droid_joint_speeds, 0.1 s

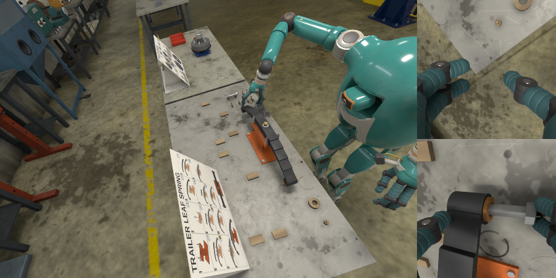R joints 88 90 -83 118 -108 57 55, 495 -339 82, 36 0 -93, -93 -2 -36, 85, tips 0 -47 146, 12 56 146, -12 56 146. L joints 89 110 -54 131 -82 86 -86, 386 372 255, 28 13 -95, -64 -71 -29, 35, tips 0 27 146, 12 -25 147, -12 -25 147. Torso joints 446. Base. Camera 840 476 864, -4 -64 -77, -95 25 -17

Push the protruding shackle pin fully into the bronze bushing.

[0.06, -0.11, -0.08, -0.18, 0.06, -0.04, -0.08, 0.45, 0.000, 0.000, 0.000, 0.000, -0.013, 0.000, 0.000, -0.023, 0.000, -0.01, -0.02, 0.00, 0.00, -0.01, 0.01, 0.01, 0.72, 0.000, 0.000, 0.000, 0.000, 0.000, 0.000, 0.000, 0.000, 0.000, 0.002, 0.000, 0.000, 0.00]
